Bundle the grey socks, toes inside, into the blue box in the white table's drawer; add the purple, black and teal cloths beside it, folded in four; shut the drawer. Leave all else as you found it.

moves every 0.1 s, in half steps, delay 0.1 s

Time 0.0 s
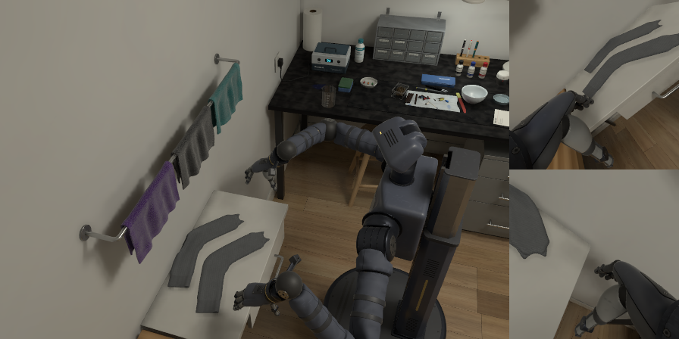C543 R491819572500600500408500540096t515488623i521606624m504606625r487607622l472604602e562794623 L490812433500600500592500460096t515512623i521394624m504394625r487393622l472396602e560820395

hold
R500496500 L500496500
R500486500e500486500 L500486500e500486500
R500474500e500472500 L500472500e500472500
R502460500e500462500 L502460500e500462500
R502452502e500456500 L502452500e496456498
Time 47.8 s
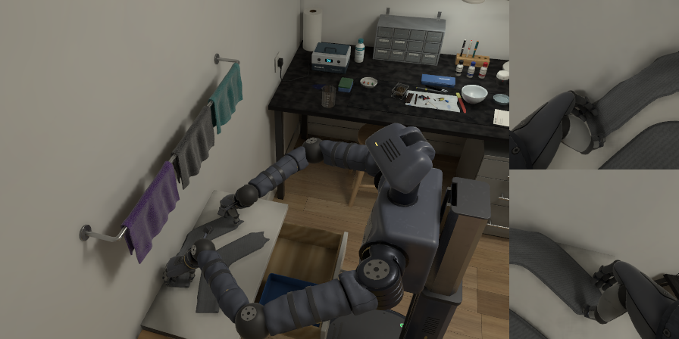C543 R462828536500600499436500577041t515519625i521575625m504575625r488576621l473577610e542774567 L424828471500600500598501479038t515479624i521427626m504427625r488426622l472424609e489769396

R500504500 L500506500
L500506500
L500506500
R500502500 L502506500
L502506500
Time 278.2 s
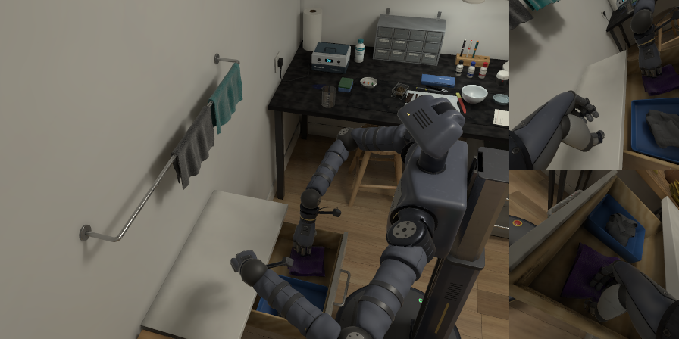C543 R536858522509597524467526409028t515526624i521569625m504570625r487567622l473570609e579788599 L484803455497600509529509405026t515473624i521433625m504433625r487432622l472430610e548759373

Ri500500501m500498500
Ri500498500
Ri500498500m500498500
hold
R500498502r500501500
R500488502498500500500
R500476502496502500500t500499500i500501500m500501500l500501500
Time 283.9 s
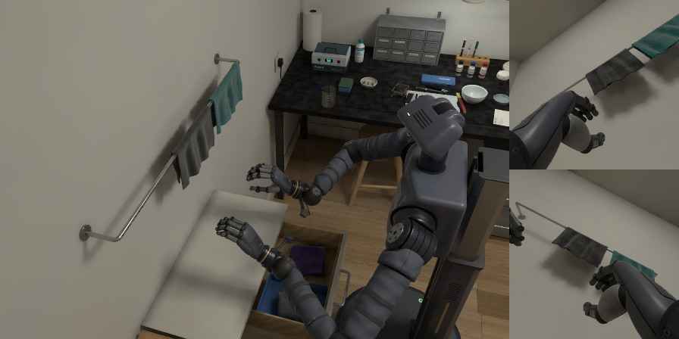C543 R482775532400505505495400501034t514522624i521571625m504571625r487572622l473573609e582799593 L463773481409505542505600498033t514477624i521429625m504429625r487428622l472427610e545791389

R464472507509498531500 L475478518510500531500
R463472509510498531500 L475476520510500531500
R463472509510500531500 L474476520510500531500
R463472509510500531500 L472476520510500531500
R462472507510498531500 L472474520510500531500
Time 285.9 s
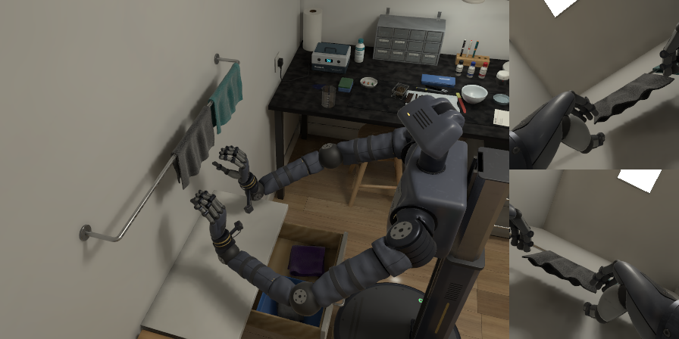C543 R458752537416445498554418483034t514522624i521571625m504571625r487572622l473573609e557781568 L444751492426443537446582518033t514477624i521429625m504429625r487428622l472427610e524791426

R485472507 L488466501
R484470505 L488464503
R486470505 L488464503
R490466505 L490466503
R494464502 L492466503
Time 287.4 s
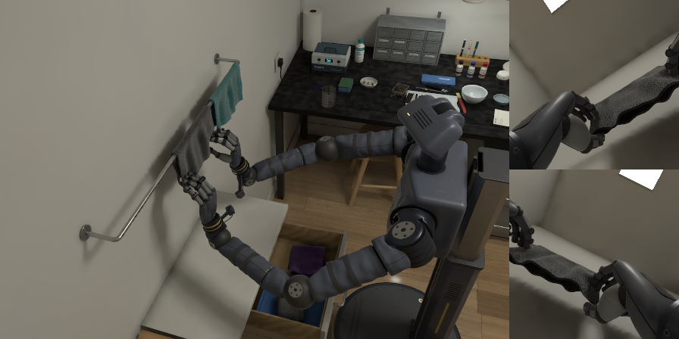C543 R453737539417445498555418482034t514522624i521571625m504571625r487572622l473573609e554774568 L440735492426443536445582517033t514477624i521429625m504429625r487428622l472427610e520784426

hold
Rt501501500r500499500 Lt501499500r500502500
Rt501505500i500496500m500496500r500494500l500495500 Lt501494500i500504500m500505500r500506500l500505500
hold
Rt500504500i500495500m500496500r500494500l500495500 Lt500495500i500504500m500505500r500506500l500505500
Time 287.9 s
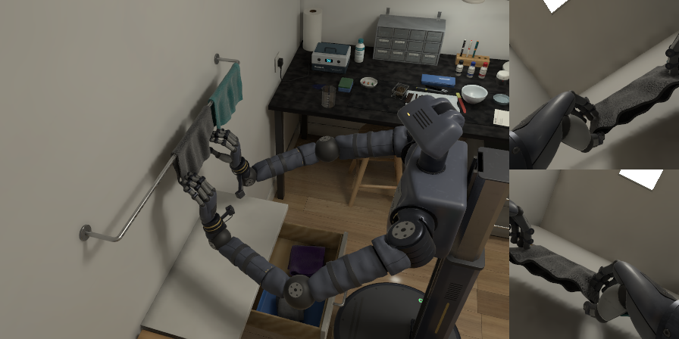C543 R453737539417445498555418482027t515526624i521568625m504568625r487567622l473570609e554774568 L440735492426443536445582517026t515473624i521432625m504433625r487433622l472430610e520784426

Rt500503500i500495500m500496500r500494500l500495500 Lt500496500i500504500m500505500r500506500l500506500
Rt500503500i500495500m500496500r500494500l500495500 Lt500496500i500504500m500505500r500506500l500506500
Rt500503500i500495500m500496500r500494500l500495500 Lt500496500i500504500m500505500r500506500l501506500
Rt500504500i500495500m500496500r500494500l500494500 Lt499496500i500504500m500505500r500506500l501507500
Ri500495500m500496500r500494500l500495500 Lt499496500i500504500m500505500r500506499l500506500
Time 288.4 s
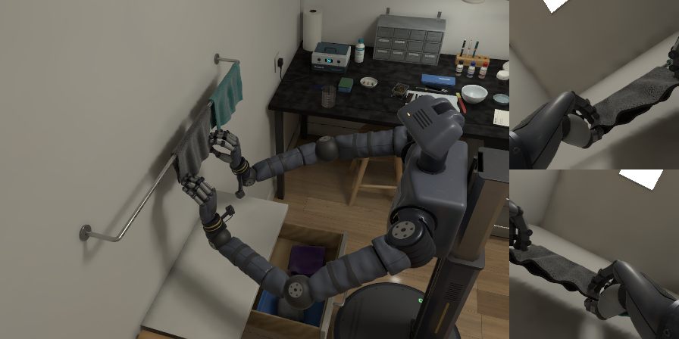C543 R453737539417445498555418482015t515531624i521561625m504562625r487558622l473562609e554774568 L440735492426443536445582517013t515467625i521438625m504440625r487442622l473440610e520784426

Rt500504500i500495500m500496500r500494500l500494500 Lt500495500i500505500m500505500r500506499l500506499
Rt499504500i500495500m500496500r500494499l500494500 Lt500495500i500505500m500505500r500506500l500506499
Rt499504500i500495500m500496500r500494499l500494500 Lt500495500i500505500m500505500r500505500l500506500
Rt500504500i500495500m500495500r500495500l500494500 Lt500495500i500505500m500505500r500505500
Rt500505500i500494499m500495500l500495500 Lt500493500i500505500m500506500r500504500l500504500
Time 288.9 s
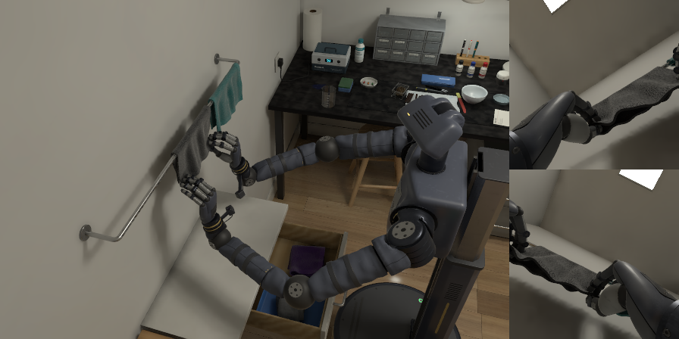C543 R453737539417445498555418482003t515536624i521553626m504555625r487548622l472552610e554774568 L440735492426443536445582517001t515462625i521444626m504447626r487451622l472449609e520784426

Rt500505500i500494499m500495500 Lt500492499i500506499m500507499
Rt500507500i500494499m500495500 Lt500496499i500508499
Rt500502499m500494499 Li500508498m500504498
Rt500507498i499495498m500498499 Lt501485495i499507497m501506496
Rt502525491i498486495m501494497 Lt503467486i498515493m501511494
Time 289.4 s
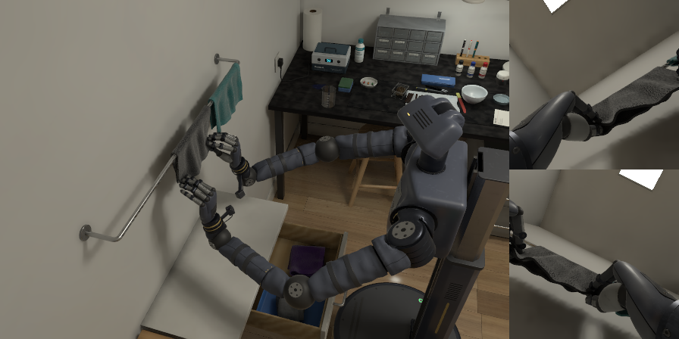C543 R453737539417445498555418482001t515535626i522552626m504551626r487547622l473549610e554774568 L440735492426443536445582517000t515463626i521447626m503449627r487453622l472451609e520784426

Rt505540481i497479490m501490494 Lt506454475i498523488m502515492
Rt507547472i496473486m501487492 Lt507452472i499526487m503516492
Rm501486492
hold
Ri496473486 Lm503514491
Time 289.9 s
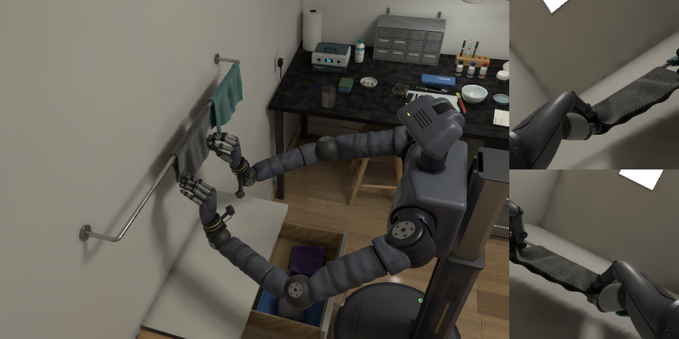C543 R453737539417445498555418482000t513541624i522552626m503551625r487547622l473549610e554774568 L440735492426443536445582517000t515459625i521446626m502451627r487453622l472451609e520784426

hold
hold
hold
Lt506454472m501515491
L502500500
R508500497500502496500t508543474 L510500497500500498500
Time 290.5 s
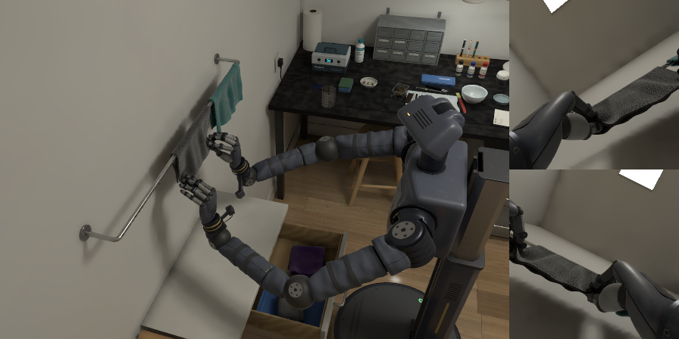C543 R453737539417445498555418482000t513541624i522551626m503551625r487547622l473549610e554774568 L440735492426443536445582518000t516459625i521446626m504450627r487453622l472451609e520784426

R519498492498502494500 L517500493498502494500
R535498491495502490500 L529500488497502490500
R547498486495502486500 L541500487495502486500
R551496484495502486500 L547500486495502486500
R551496482495502486500 L547500484495502486500
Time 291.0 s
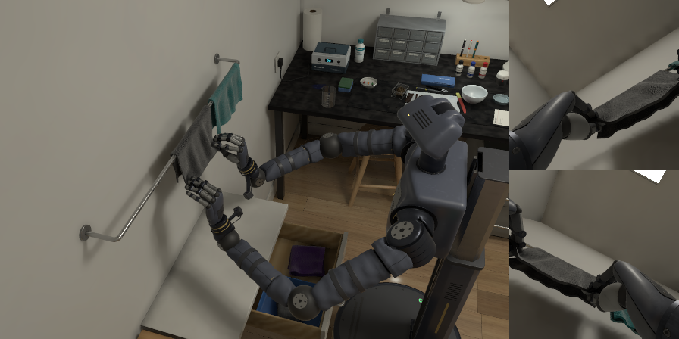C543 R462737536412453502546413484000t513542624i522551626m503551625r487547622l473549610e561779581 L449735490422451539454587516000t516459625i521446626m504450627r487453622l472451609e525787414

R551498484495502486500 L545504482495502486500
R551498484495502486500 L545504482493502487500
R551498484493502485500 L547504484493502485500
R551500484493502485500e526522520 L551502484495500482500
R553502482495502484500 L551504482495500482500
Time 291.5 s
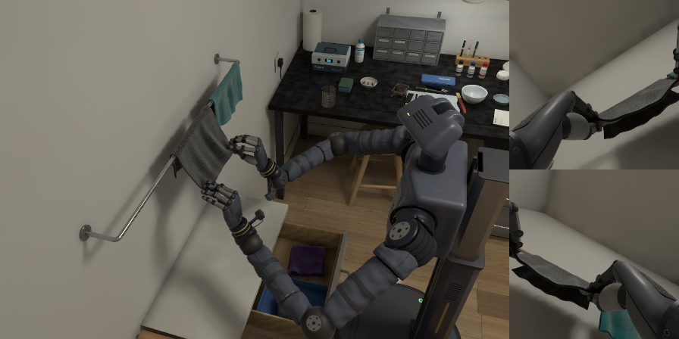C543 R476738532406467507532406489000t513542624i522551626m503551625r487547622l473549610e569787589 L461737485416466542467594511000t516459625i521446626m504450627r487453622l472451609e534789400

R553502484495502482500 L551504482495502484500
R549504484493502483500 L549506482495502484500
R545506486493502483500 L547508484493502483500
R541506489492502481500 L541508487492502479500
R539506491492504475500 L539508487492502475500
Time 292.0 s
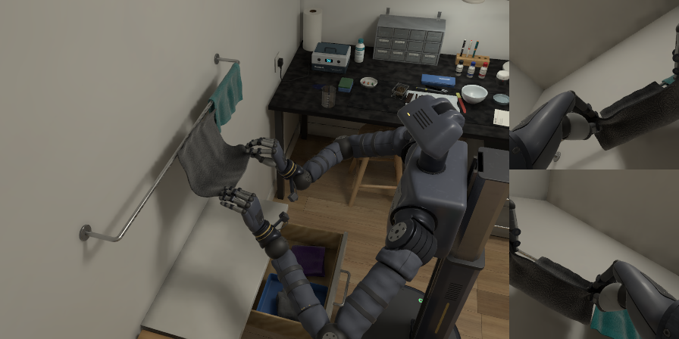C543 R487739528402482509518402494000t513542624i522551626m503551625r487547622l473549610e575793590 L472739481413481545482598506000t516459625i521446626m504450627r487453622l472451609e542787388

R537510491490504471500e506512496 L537512487490500471500e523464456
R537512489490502469500 L535514487490500469500e519456458
R535518489490502469500 L533516489490502469500
R529520492490502469500 L529518492489502467500
R524520498489504467500 L522520496489502467500
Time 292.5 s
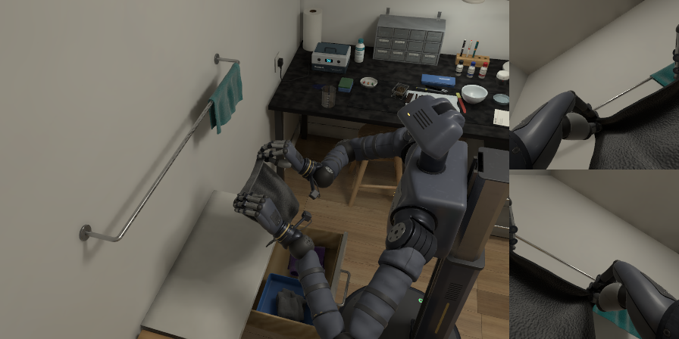C543 R497744526401510512490401503000t513542624i522551626m503551626r487547622l473549610e576797588 L482744478412510546509600497000t515459625i521446626m504450627r487453622l472451609e548776377

R518520503489504467500 L516520499489502467500
R513522507490502469500e493498492 L510522505490500469500
R509522515492500473500 L507522513492500473500
R508522525492500475500 L508522523492500475500
R511522533492500475500 L510524529492500475500
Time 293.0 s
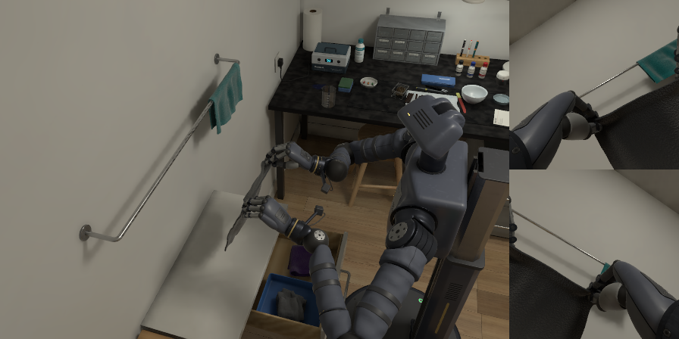C543 R502752528409541511461409512000t513543624i522551626m503551626r487547622l473549610e575797587 L486752480420540544539591488000t515459625i521446626m504450627r487453622l472452609e546772377

R511522541492502475500 L511524537492500475500
R514524545492502477500 L511524543492500475500
R514522545492500479500e523494532 L512522545492500477500
R511520543492500481500e523492532 L511520541492500481500
R509514535495500484500e518494525 L509516531495500486500
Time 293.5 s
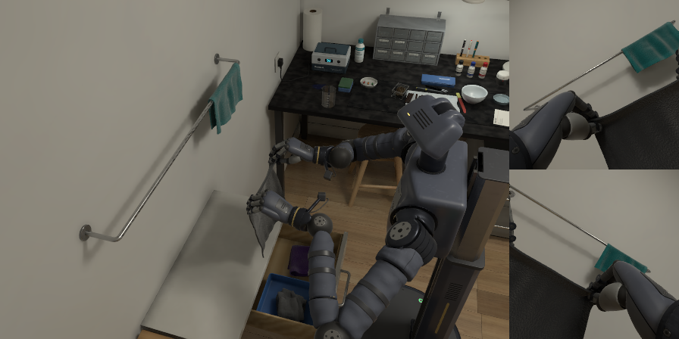C543 R505758540420559508443420518000t513543624i522551626m503551626r487547622l473549610e581796594 L490759491431559541557580482000t515459625i521446626m504450627r487453622l472452609e535776390

R506510524497500490500e513496517 L506510522497500490500
R503506512 L503504512498500494500
R500502504500500498500
L500500500
hold
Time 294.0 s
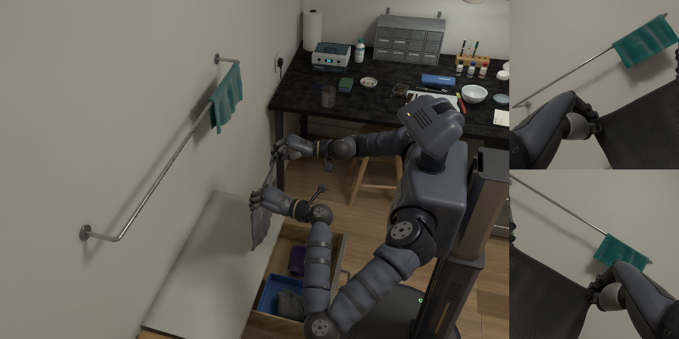C543 R506760543423564507439424519000t513543624i522551626m503551626r487547622l473549610e583796597 L490760494433563540561577480000t515459625i521446626m504450627r487453622l472452609e532778394

hold
hold
hold
hold
hold
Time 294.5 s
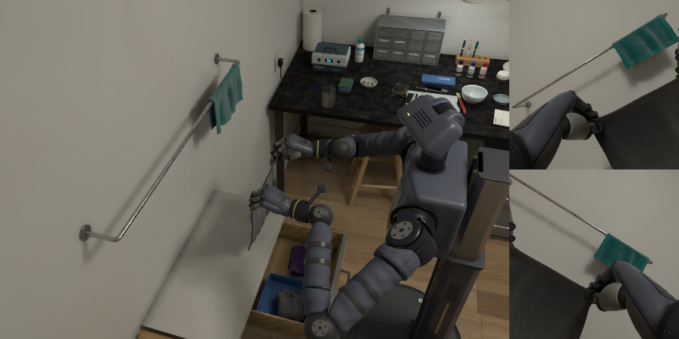C543 R506760543423563507439423519000t513543624i522551626m503551626r487547622l473549610e583796597 L490760494433563540561577480000t515459625i521446626m504450627r487453622l472451609e532778394

hold
hold
hold
hold
hold
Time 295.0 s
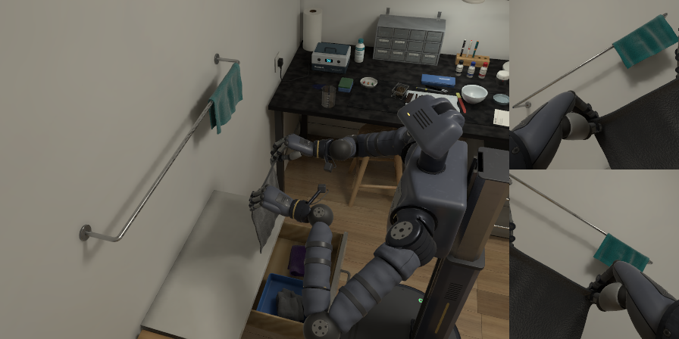C543 R506760543423563507439423519000t513543624i522551626m503551626r487547622l473549610e583796597 L490760494433563540561577480000t515459625i521446626m504450627r487453622l472451609e532778394

R502510502 L500510498
R502522504 L500522498
R502532504 L502532496e513506487
R500538504 L498536496
R492538507500502500500 L490536499
